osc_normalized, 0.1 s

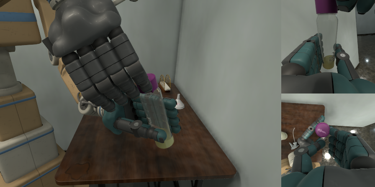R 726 87 329, 33 36 -87, 74 -67 0, 10, tips 0 -23 175, 43 13 184, 14 13 184, -14 13 184, -43 13 184. L 764 169 223, 99 9 13, 12 -95 -28, 42, tips 0 36 195, 43 -32 197, 14 -32 197, -14 -32 197, -43 -31 197. Camera 963 -137 459, -60 70 -40, 75 66 2

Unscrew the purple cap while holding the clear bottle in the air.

[0.000, 0.000, 0.000, -0.106, -0.128, 0.281, 1.00, 0.000, -0.002, 0.006, 0.000, 0.000, 0.000, 0.000, 0.000, 0.000, 0.000, 0.000, 0.000, 0.000, 0.000, 0.000, 0.000, 0.000, 0.000, 0.000, 0.000, 0.000, 0.65, 0.000, 0.000, 0.000, 0.000, 0.000, 0.000, 0.000, 0.000, 0.000, 0.000, 0.000, 0.000, 0.000, 0.000, 0.000]
